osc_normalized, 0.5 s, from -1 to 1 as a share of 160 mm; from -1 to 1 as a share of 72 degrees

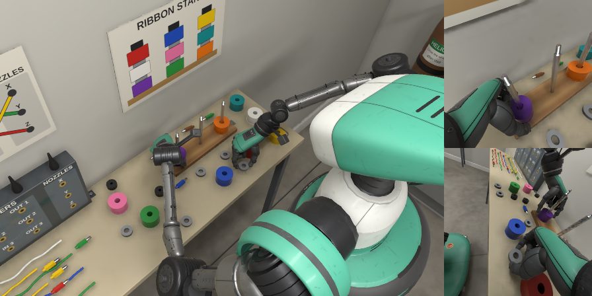R 377 -136 24, -16 9 -98, 54 84 -1, 17, tips 15 24 124, 14 69 126, 7 44 67, -10 41 60, -21 40 54. L 544 9 50, -7 -36 -93, -98 20 0, 47, tips 15 -4 125, 15 -89 125, 6 -44 74, -10 -40 65, -21 -39 59. Base. Camera -38 485 1081, 39 -46 -80, -71 -70 7

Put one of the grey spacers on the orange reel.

[0.011, -0.007, 0.278, 0.001, 0.000, -0.039, 0.96, 0.000, 0.000, 0.000, 0.003, 0.006, 0.000, 0.001, 0.000, 0.007, 0.000, 0.000, 0.000, 0.000, 0.000, 0.000, -0.051, 0.101, 0.173, 0.000, 0.000, 0.012, 0.00, 0.001, 0.007, 0.000, 0.000, 0.000, 0.000, 0.000, 0.000, 0.000, 0.000, -0.007, 0.007, 0.000, 0.000, 0.000, 0.000, 0.000, 0.000]
